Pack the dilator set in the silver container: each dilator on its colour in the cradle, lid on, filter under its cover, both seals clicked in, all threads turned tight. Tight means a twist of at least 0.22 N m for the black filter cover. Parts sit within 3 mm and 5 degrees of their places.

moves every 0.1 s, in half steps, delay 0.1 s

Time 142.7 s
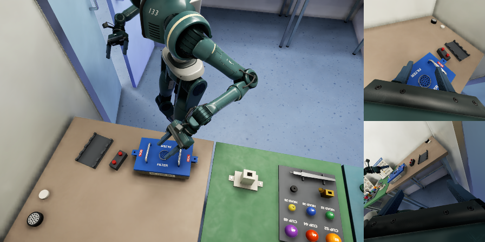C557 R403715495497537407410540518110e452685600 L475714350429558460450499587057e564692427

B503507532
B504508540
B505509547
B505511553
B505512559
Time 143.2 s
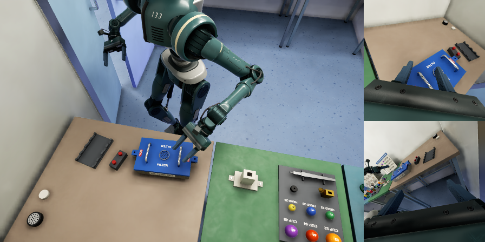C557 R403715478511537408408540505110e436685589 L496714345435558450438499579057e574692436

B506513564
B506514569
B507515574
B507516577
B507516579
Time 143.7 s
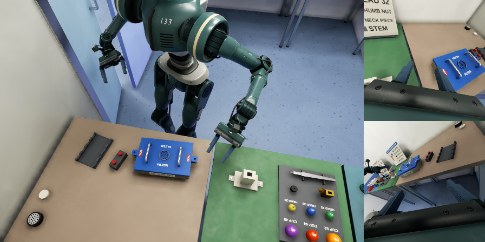C557 R413715445537537415411540478110e413685563 L539714345452558434418498558057e587692453

B507517581
B507517582
B507517582
B507516581
B507516579
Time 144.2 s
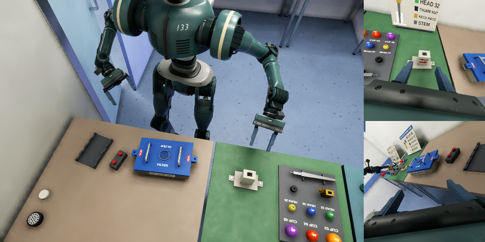C557 R432715415561537430422540452110e397685528 L584714359475558422405498530057e596692476

B507516577
B507515573
B506514570
B506513565
B505512559
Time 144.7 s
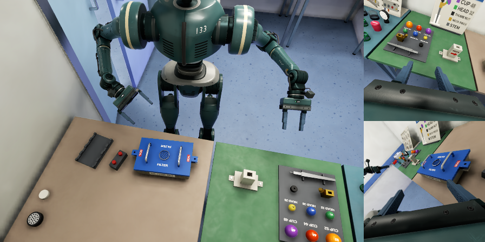C557 R454715396577537448436540434110e391685493 L615714380495558419400498505057e597692498

B505511553
B505509547
B504508540
B503507532
B502505524
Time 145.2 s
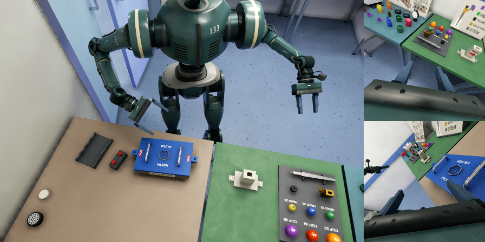C557 R474715386586537464450540423110e393685472 L635714401511558419401498486057e595692512

B502503517
B501501509
hold
hold
hold
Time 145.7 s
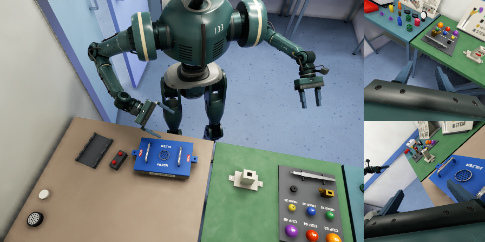C557 R477715385587537466453540421110e394685468 L637714405514558420402498482057e595692514

hold
R488502494500502502460
R474504486500506502460
R450510474500514504460
R430514462500520508460
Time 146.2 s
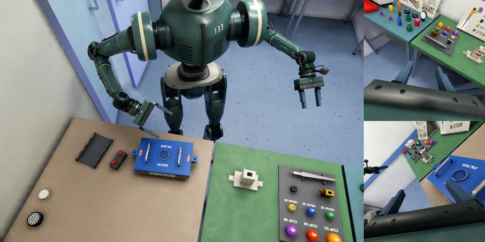C557 R473716383585538463450539423095e394685470 L637714404514558420402498482057e595692514

R414516454500522510462
R406516450498524510500
R404516448498526510500
R404518450500526510500
R402518450500526510500
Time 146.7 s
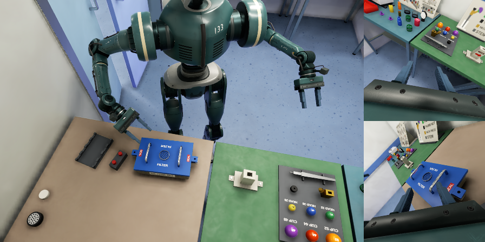C557 R449721370571545446430533436052e394684471 L637714405514558420402498482057e595692514

R402516448498526510500
R402516448498526510500
R402518450500526510500
R402516452500526510500
R402516452498526510500
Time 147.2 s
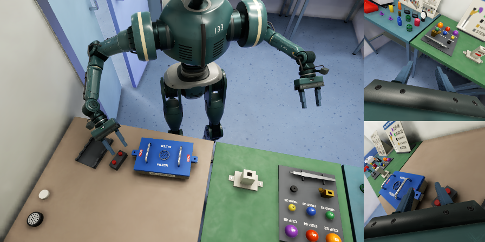C557 R422725356552550431415526455052e393685467 L637714405514558420402498482057e595692514

R400516452498526510500e486496470
R400516452500526510500e482492466
R402516452500526510500
R402516452500528510500
R400516454500528512500
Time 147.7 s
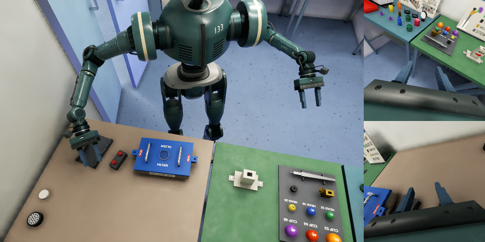C557 R395730343529553420404517477052e389685457 L637714404514558420402498482057e595692514

R400516454500526512500
R400516454498526510500
R400514454498526510500
R400516456500526510500
R400514456500526510500e494494436
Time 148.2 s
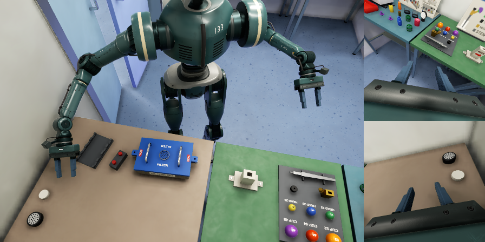C557 R368735330504554416400508501052e388685443 L637714405514558420402498482057e595692514

R406514460500524510500e500498436
R418512466500522510500
R442508476500516506500
R466506486500510504500
R484506494
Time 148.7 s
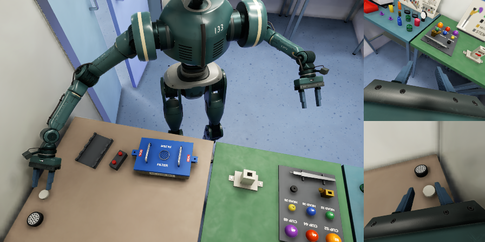C557 R347738320484553417402501519052e389686429 L637714404514558420402498482057e595692514

hold
R500500498
hold
hold
R500500500
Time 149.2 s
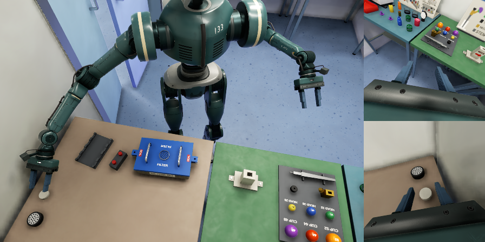C557 R346738320483553417402500520052e389687428 L637714404514558420402498482057e595692514

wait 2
R500510494
R500522488
R500536486502500498500
R502542488
R502536492
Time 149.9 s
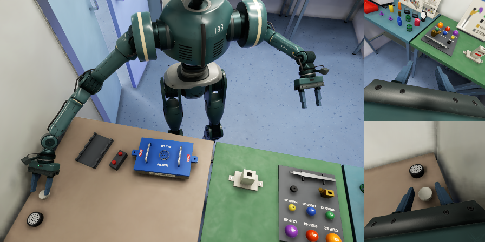C557 R346745317484554418402500520052e394691421 L637714404514558420402498482057e595692514

R502524498
R500510500
R500504500
R500502500
hold
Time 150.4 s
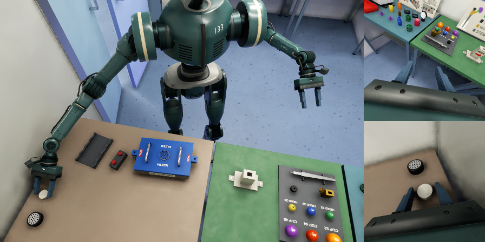C557 R346748316484554417402500520052e396693419 L637714404514558420402498482057e595692514

hold
R500500500500500500497
hold
R500500500500500500497
hold
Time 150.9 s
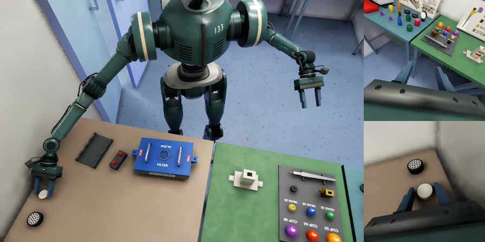C557 R346748317484554417402500520046e396693419 L637714404514558420402498482057e595692514

R500500500500500500497
hold
R500500500500500500497
hold
R500500500500500500497
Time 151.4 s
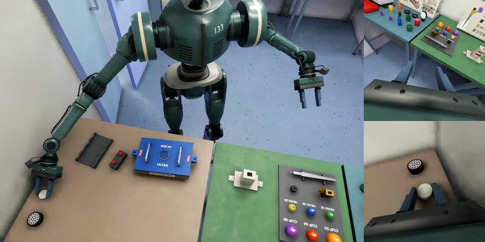C557 R346748317484554417402500520040e396693419 L637714405514558420402498482057e595692514

hold
hold
hold
R500488500
R504474502500498500500
R522462506500492500500
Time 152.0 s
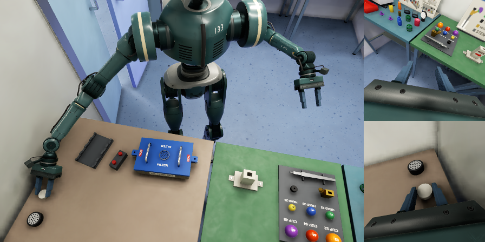C557 R346746317484554417402500519039e395692421 L637714404514558420402498482057e595692514

R546458510500484500500
R574466516500474500500
R596478522500468500500
R604482526500466500500e490492554
R604482528500464500500e494494548
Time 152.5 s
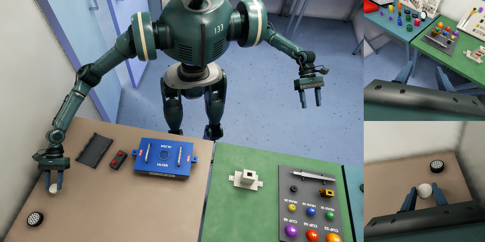C557 R367738322503554416400500496039e389688436 L637714404514558420402499482057e595692514

R604480528498462500500e498498540
R606482528498462498500
R606482528500464500500
R604482530500464500500
R604482530500464500500
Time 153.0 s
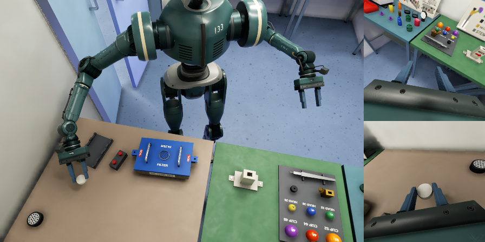C557 R395732330531554422407500463039e389687445 L637714404514558420402499482057e594692514

R604482530500464498500
R604482530500464498500
R602482532500464500500
R602482534500462500500e494492498
R602482532500462500500e492490490
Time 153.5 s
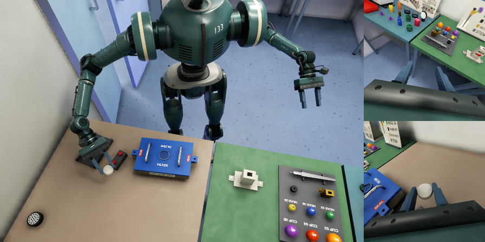C557 R426726340558554439428500431039e388686447 L637714405514558420402498482057e594692514

R602482532500464500500e494494486
R600482534500464500500e496496482
R600482534500464498500e496496474
R600484534500464498500
R598492534500464500500
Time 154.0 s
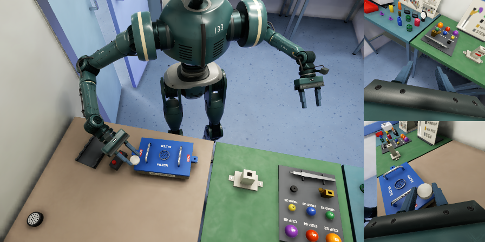C557 R451722348574553459452501412039e387684441 L637714405514558420402499482057e595692514

R596500534500466500500
R588510532500468500500
R578516528500472500500
R556512520500480500500
R532508512500488500500
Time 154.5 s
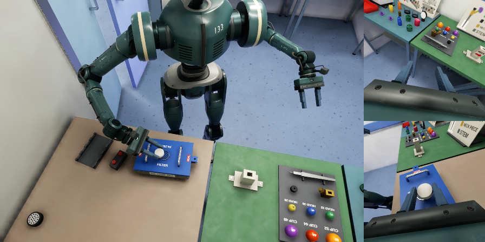C557 R473724356582553481477500403039e391689431 L637714404514558420402499482057e595692514

R514506506500494500500
hold
hold
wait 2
R500510502
R500520504502498498500
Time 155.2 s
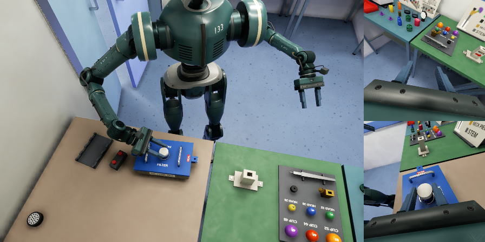C557 R475725357583553483480500402039e392691431 L637714405514558420402498482057e595692514

R500524502
R500524500
R500522500
R500514500
R500508500
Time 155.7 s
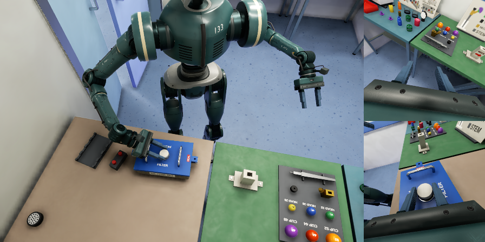C557 R475731358584553484481501402039e394693431 L637714405514558420402498482057e595692514

R500504500500500500508
hold
hold
hold
hold
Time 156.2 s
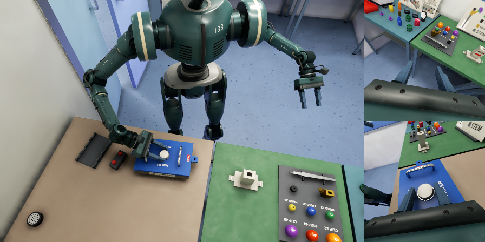C557 R475732358584553484481501402047e394694431 L637714404514558420402498482057e595692514

hold
R500490500
R500478500
R500460500
R500450500
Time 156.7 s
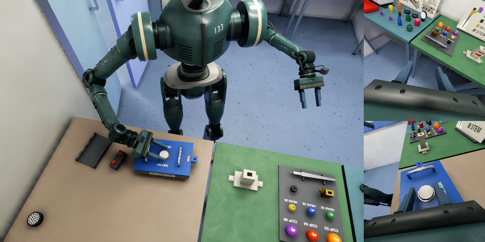C557 R475729358584553484481501402047e392691431 L637714404514558420402498482057e595692514

R500458502
R500472502
R500486500
hold
hold
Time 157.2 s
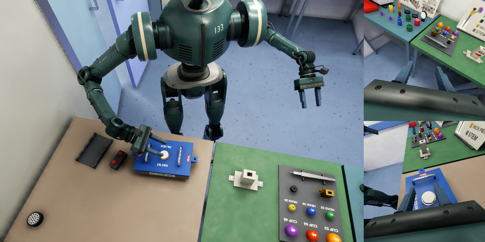C557 R475720358584553484481501402047e390688430 L637714405514558420402498482057e595692514

R500500500
hold
B499497506
B497492516
B494487528
B492481538
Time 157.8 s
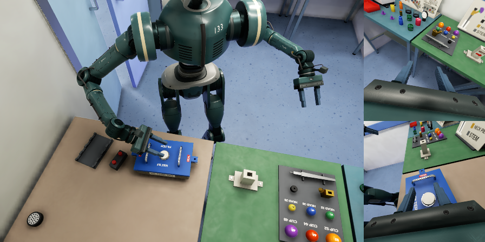C557 R476720357584553487484501401047e389688425 L637714409516558420402498479057e589692519

B491476548
B490472557
B488469564
B487466569
B487464573
